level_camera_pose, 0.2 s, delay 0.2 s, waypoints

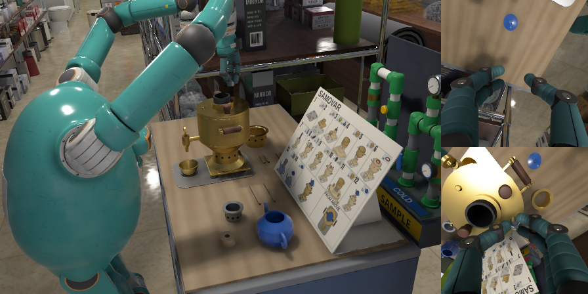R 4 430 1274, 5 100 6, 42 -8 90, 7, tips 0 -13 145, 12 11 146, -12 11 147. L -130 455 1496, 0 100 0, -86 0 -51, 30, tips 0 24 146, 12 -23 147, -12 -23 146. Base. Camera 727, -3 46 89, 100 7 0
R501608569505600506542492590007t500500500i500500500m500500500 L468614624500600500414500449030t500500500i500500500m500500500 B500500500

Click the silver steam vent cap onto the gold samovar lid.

R488608567503600507526493596000t500515494i500490496m500488495 Li500499500
